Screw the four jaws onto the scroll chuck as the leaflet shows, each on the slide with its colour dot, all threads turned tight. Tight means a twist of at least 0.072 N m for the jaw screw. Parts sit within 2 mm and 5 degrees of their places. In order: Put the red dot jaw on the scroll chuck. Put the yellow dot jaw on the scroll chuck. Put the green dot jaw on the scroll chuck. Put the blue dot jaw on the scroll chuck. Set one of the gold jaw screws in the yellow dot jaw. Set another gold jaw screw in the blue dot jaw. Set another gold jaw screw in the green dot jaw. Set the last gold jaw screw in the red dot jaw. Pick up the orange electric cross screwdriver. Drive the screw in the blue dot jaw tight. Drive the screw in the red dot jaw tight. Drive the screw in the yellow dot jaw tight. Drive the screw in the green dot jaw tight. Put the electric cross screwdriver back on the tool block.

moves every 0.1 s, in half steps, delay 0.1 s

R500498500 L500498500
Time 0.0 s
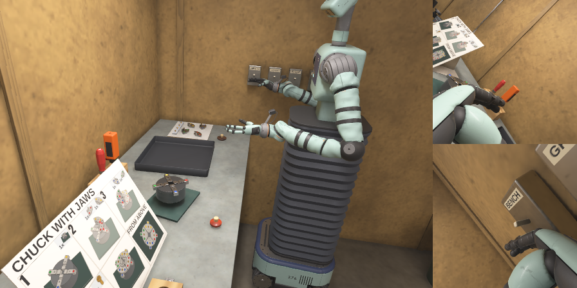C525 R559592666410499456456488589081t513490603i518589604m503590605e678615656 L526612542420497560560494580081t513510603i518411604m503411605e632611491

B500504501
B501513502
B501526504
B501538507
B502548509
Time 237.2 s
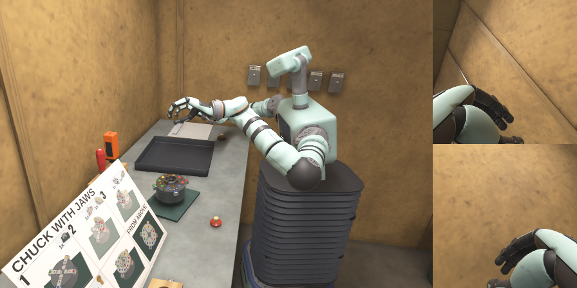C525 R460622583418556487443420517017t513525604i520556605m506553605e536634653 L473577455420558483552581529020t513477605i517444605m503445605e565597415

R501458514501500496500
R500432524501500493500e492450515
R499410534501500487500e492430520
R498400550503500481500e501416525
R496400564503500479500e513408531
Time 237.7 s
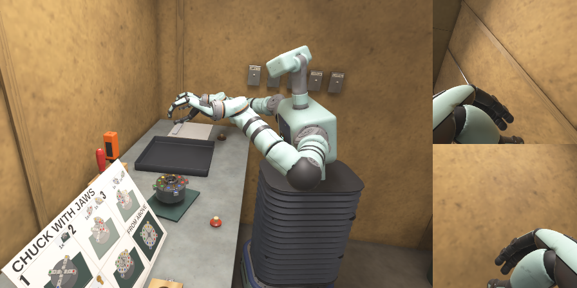C525 R459603591424564488435426515017t513525604i520556605m506553605e536618658 L473577455420558483552581529020t513477605i517444605m503445605e565597415

R495412580503500473500
R494424592504500469500
R492442604505502464500
R491462611505502462500
R491478614502504459500
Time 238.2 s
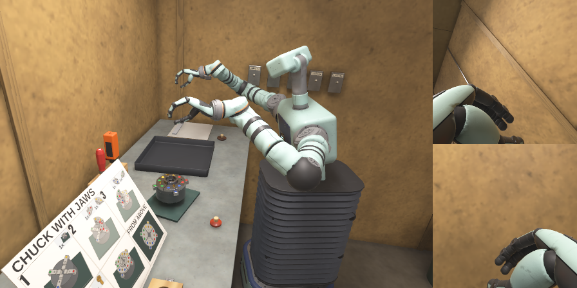C525 R457586618448585492415449513017t513525604i520556605m506553605e545597666 L473577455420558483552581529020t513477605i517444605m503445605e565597415

R490488615502506459500
R489494617502510462500
R489498617503512464500
R490504615503514467500
R490512612503516470500
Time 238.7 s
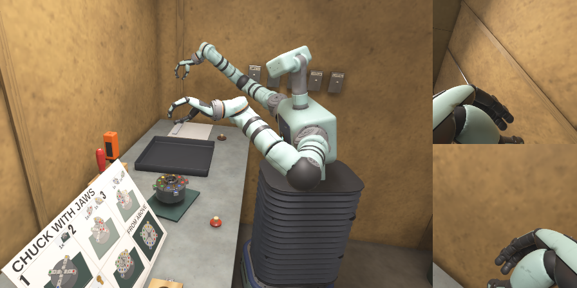C525 R454586651481598496404482521017t513525604i520556605m506553605e542591663 L473577455420558483552581529020t513477605i517444605m503445605e565597415

R491532605504518474500
R492552598505520480500
R494574584503522484500
R496590567505522488500
R497602551505520494500
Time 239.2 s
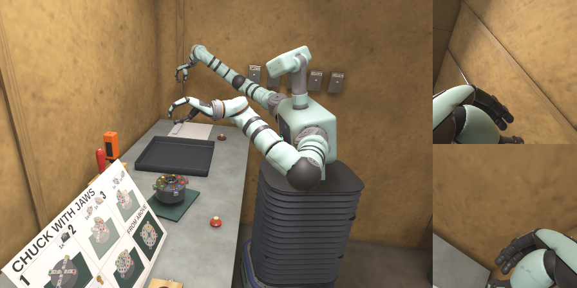C525 R451603676499600499407500537017t513525604i520556605m506553605e538593661 L473577455420558483552581529020t513477605i517444605m503445605e565597415

R499610537503518500500
R501610528501516501500
R500610524500514500500
R501608520500510500500
R501602514500508500500
